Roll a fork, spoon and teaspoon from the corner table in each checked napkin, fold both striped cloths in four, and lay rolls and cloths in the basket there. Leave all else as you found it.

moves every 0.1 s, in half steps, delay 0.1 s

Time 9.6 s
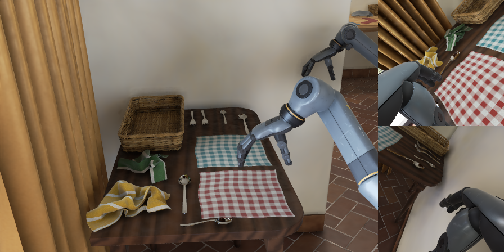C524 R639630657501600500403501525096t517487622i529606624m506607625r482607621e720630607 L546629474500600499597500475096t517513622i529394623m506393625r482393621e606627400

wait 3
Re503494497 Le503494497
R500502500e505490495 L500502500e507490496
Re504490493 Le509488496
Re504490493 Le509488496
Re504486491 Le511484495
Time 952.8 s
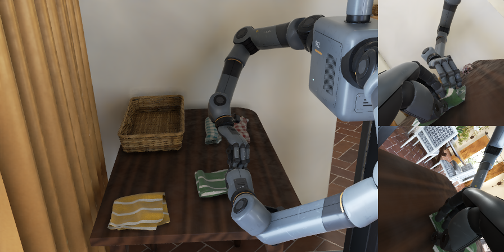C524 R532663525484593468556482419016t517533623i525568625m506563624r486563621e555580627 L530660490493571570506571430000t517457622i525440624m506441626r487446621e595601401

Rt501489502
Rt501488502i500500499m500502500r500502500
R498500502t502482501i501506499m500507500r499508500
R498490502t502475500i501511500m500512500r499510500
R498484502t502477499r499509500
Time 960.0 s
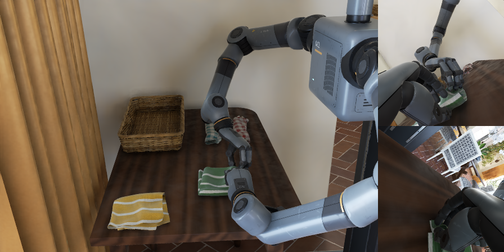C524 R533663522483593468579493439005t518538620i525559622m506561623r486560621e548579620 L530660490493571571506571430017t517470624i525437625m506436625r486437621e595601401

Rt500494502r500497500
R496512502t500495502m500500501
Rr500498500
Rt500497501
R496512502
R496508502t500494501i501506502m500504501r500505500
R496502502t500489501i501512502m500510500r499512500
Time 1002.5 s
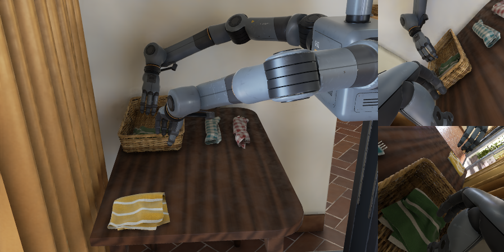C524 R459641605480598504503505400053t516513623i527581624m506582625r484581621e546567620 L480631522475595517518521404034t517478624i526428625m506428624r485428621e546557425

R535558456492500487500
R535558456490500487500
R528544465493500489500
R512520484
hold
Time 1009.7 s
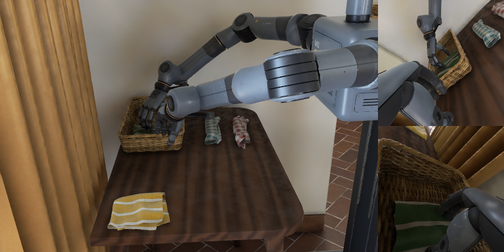C524 R461656604495600502435498424062t517507624i527586625m506586624r484586621e554567628 L480631522475595517518521404034t517478624i526428625m506428624r485428621e546557425

R493500505500530500500
R494500505500532500500
R496498504498532498500
R500502502498524498500
R500506500500512500500
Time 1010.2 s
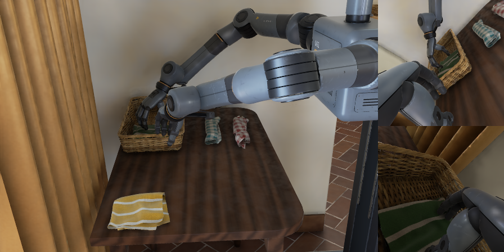C524 R459656605497600501415498447062t517507624i527586625m506586624r484586621e554563629 L480631522475595517518521404034t517478624i526428625m506428624r485428621e546557425

R500512500500504500500
R500518500
R500522500
R500526500
R500520500
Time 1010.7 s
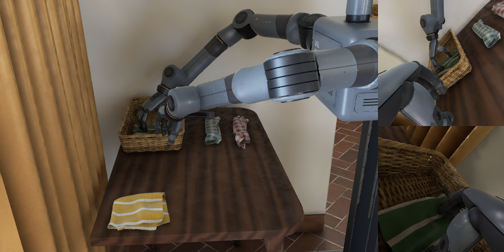C524 R459659605498600501412499452062t517507624i527586625m506586624r484586621e554565629 L480631522475595517518521404034t517478624i526428625m506428624r485428621e546557425

hold
R502506500
hold
hold
hold
R500506514
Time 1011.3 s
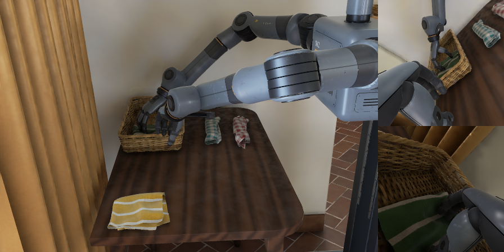C524 R459661605498600501412499452063t517507624i527586625m506586624r484586621e553567628 L480631521475595517518521404034t517478624i526428625m506428624r485428621e546557425

R499506528t500501500
R500506536
R500506536t498500500
R500506538
R500506536
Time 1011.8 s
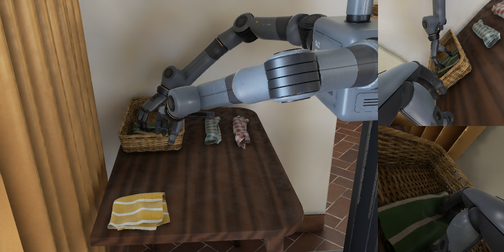C524 R459661612498600501412499452061t518508624i527586625m506586624r484586621e554568629 L480631521475595517518522404034t517478624i526428625m506428624r485428621e546557425

R500506536
R500504536
R500506536
R500506536t499499500
R500504534
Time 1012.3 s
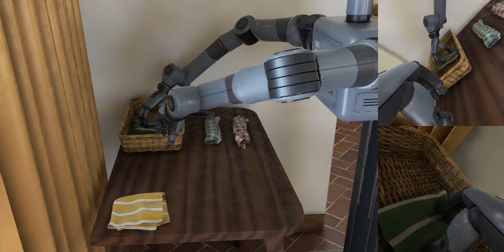C524 R458661622498600501412499452062t517508624i527586625m506586624r484586621e555571630 L480631521475595517518522404034t517478624i526428625m506428624r485428621e546557425

R500504536
R500504536t499498500
R500504536
R500504536
R500504536
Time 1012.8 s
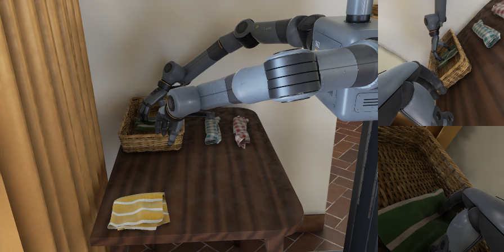C524 R458661631498600501412499452062t517507624i527586625m506586624r484586621e555575629 L480631521475595517518521404034t517478624i526428625m506428624r485428621e546557425

R500504534
R500504532
R500504520
hold
R500504502
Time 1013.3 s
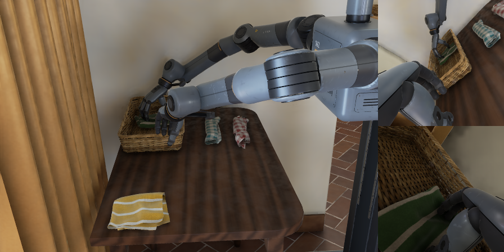C524 R458661638498600501412499452063t517507624i527586625m506586624r484586621e555578628 L480631521475595517518521404034t517478624i526428625m506428624r485428621e546557425

Rt499500500
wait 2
R500496502
R500488502
R500478502
R502468498t501501500
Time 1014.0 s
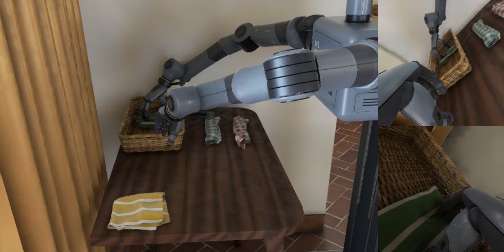C524 R458660639498600501412499452063t516507624i527586625m506586624r484586621e555577628 L480631522475595517518521404034t517478624i526428625m506428624r485428621e546557425

R504460498500496502500
R504456496500494502500
R509448489498492502500e514458517
R514438480498488504500e523444522
R521428473500486504500
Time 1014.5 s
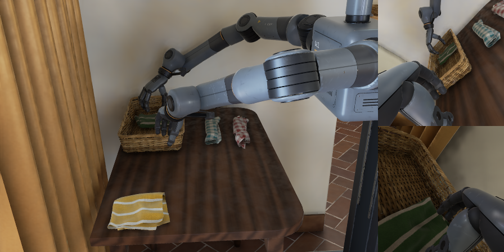C524 R459648637496600501415497447062t517507624i527586625m506586624r484586621e558568632 L480631522475595517518521404034t517478624i526428625m506428624r485428621e546557425

R523426471500488504500
R516454482
R505484493498498500500
R498502500
hold
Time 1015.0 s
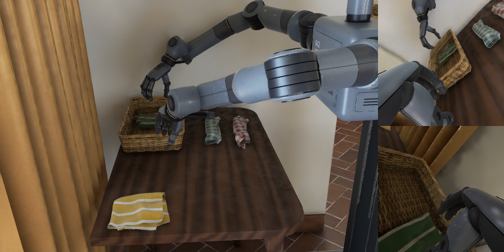C524 R463635632493600500419494442062t517507624i527586625m506586624r484586621e564557636 L480631521475595517518521404034t517478624i526428625m506428624r485428621e546557425

hold
hold
hold
R502500500
hold
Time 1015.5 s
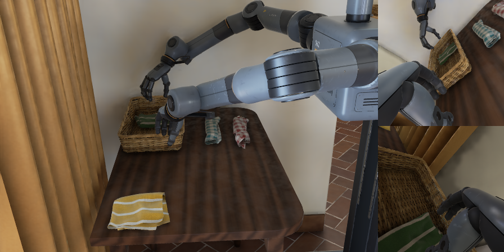C524 R462635632493600500419494442062t517507624i527586625m506586624r484586621e564558636 L480631521475595517518521404034t517478624i526428625m506428624r485428621e546557425

hold
hold
R493514513505504506500t500505500i500495500m500495500r500495500
R485530530509508509500
R482538536511508511500t500505500i500495500m500495500r500495500
R482536536511508511500t500504500i500496500m500495500r500495500
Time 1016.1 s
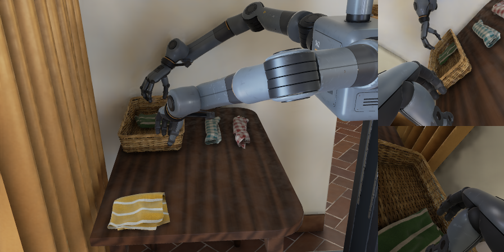C524 R461639635490599504418494444055t517511624i527582625m506583625r484583621e564560636 L480631521475595517518521404034t517478624i526428625m506428624r485428621e546557425

R482536534511510511500t500502500i500499500m500499500
R482536534512510513500t501512499i499493499m500497499
R484538532512508513500t500501500i500499500m500499500
R482536534512510513500t500510499i499493500m500495500
R482536534512510513500t499496500i500502500m500500501
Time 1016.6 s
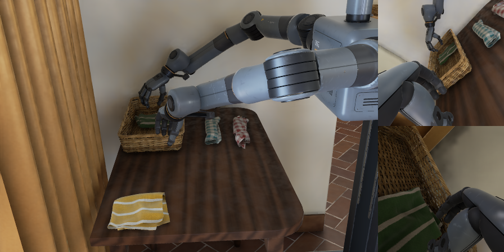C524 R456649645480597515414490450041t517519623i526576624m506578624r485578621e563568635 L480631521475595517518521404034t517478624i526428625m506428624r485428621e546557425

R484534532511508511500m500501500
R490522519
R497506506502502502500
hold
R502498500
